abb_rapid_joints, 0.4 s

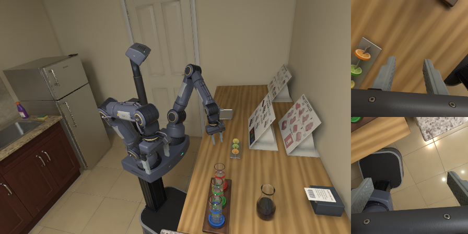R joints 0 6 -5 70 -20 101 -9, 402 -366 433, 0 0 -100, 0 -100 0, 110. L joints 1 18 20 115 -35 51 -2, 409 151 197, 14 -2 -99, -66 -75 -8, 40. Torso joints 569. Base. Camera 908 -803 991, -57 67 -48, 80 59 -13
T_ROB_R: MoveAbsJ [0.3,6.3,-4.6,70.0,-19.7,101.0,-9.2], vmax, fine, tool0;
T_ROB_R: g_MoveTo 110.0;
T_ROB_L: MoveAbsJ [1.1,17.7,19.9,115.4,-34.6,51.3,-2.2], vmax, fine, tool0;
T_ROB_L: g_MoveTo 40.1;
Set_torso [569.3];
Set_base [0.0,0.0,0.0];

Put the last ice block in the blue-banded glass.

T_ROB_R: MoveAbsJ [0.3,6.3,-4.6,70.0,-19.8,101.0,-9.2], vmax, fine, tool0;
T_ROB_L: MoveAbsJ [13.0,4.0,13.3,126.6,-31.0,42.6,-11.7], vmax, fine, tool0;
Set_base [0.0,0.2,0.0];
